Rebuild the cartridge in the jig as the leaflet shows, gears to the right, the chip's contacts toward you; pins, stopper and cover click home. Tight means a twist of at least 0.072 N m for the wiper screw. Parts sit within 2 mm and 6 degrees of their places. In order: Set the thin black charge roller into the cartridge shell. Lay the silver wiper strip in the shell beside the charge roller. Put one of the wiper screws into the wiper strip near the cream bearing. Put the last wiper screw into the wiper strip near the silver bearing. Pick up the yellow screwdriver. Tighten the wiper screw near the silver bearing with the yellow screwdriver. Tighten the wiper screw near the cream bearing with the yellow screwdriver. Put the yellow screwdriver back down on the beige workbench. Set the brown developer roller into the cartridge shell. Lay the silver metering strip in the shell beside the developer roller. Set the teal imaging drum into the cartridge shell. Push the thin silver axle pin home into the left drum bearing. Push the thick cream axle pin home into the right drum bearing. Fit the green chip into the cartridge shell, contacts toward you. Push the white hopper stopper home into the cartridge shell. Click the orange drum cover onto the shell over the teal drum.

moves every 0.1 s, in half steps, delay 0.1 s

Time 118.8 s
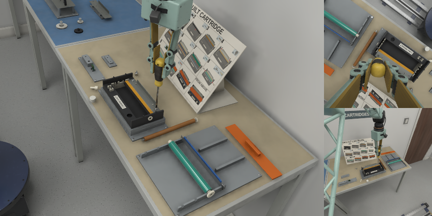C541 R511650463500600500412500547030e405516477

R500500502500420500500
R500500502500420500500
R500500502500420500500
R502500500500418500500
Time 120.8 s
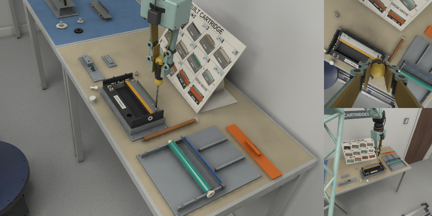C541 R510649464500600501585500447030e404515477

R500500500500420500500
R498502500500430500500
R500510500500460500500
R500512500500496500500
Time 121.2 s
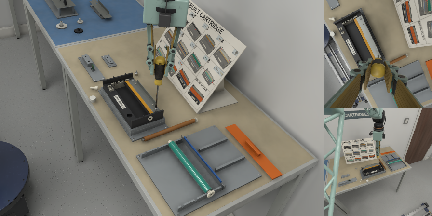C541 R510650464499600500600501502030e404515477

R500508500500540500500
R500508500500570500500
R500508500500582500500
R500508502500584500500
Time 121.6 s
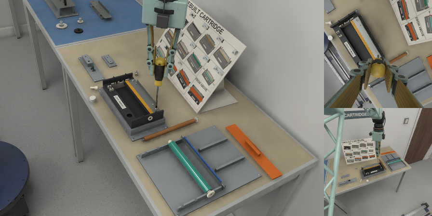C541 R510650464500600500598500480030e405516477

R500508502500584500500
R502508500500584500500
R502508500502584500500
R500508500502584500500
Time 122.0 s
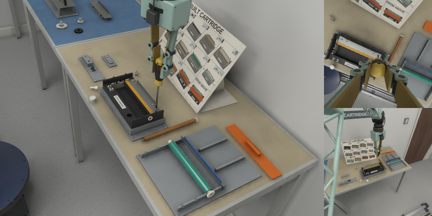C541 R511650464500600500569500427030e405516477

R500508500500584500500
R500508500500584500500
R502508498500584500500
R500508498502584500500
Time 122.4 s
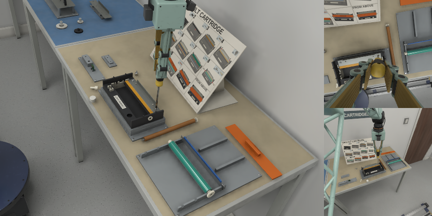C541 R511650464500600500514500401030e405516477

R500508498502584500500
R500508500500584498500
R500508500500584500500
R502508500500584500500
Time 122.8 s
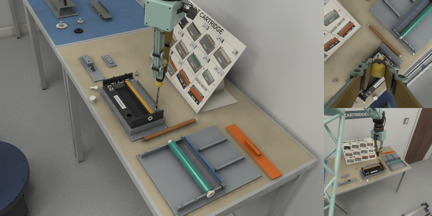C541 R511650464500600500455500411030e405516477

R500508498500584500500
R498508498500584498500
R500508498500584498500
R500508498500584500500
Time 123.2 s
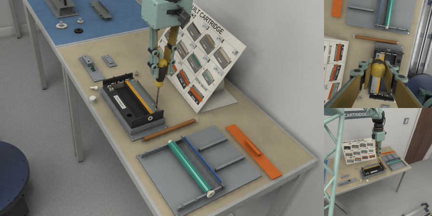C541 R511651464500600499412500453030e405516477

R500508498500584500500
R498508498500584498500
R498510498500584498500
R500510500500584500500
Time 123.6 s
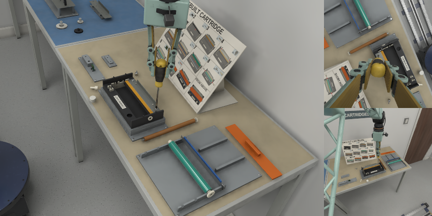C541 R511651464500600500401500513030e405516477

R500510500500584500500
R498510500500584500500
R498510500500584500500
R498510500500584500500
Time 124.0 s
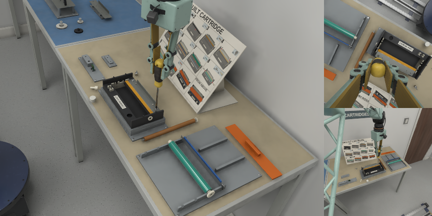C541 R511651463500600500426500568030e405516476

R498510500500584500500
R500510500500584500500
R500510500500568500500
R500510500498536500500
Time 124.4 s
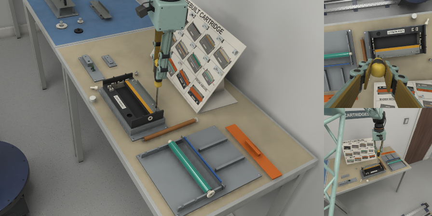C541 R511651463500600500479500598030e405516476

hold
hold
R500510500500502500500
hold
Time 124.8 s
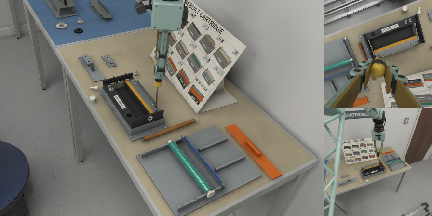C541 R510651464500600500494500600030e405516476

hold
R500502500500500500500
R500496500500492500500
R500494500500464500500
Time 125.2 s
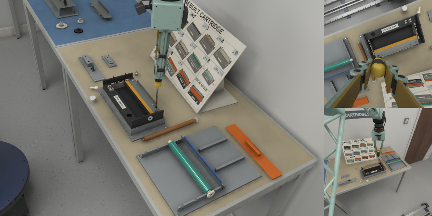C541 R511651463499600500494500600030e405516476

R500494500500434500500
R500498498500420500500
R502500500500420500500
R502500500500420500500
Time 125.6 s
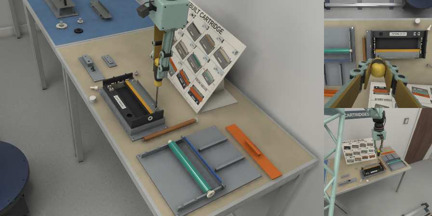C541 R510650463499600500454500589030e405516476

R502500500500420500500
R502500500500420500500
R502500500500420498500
R500500500500418500500
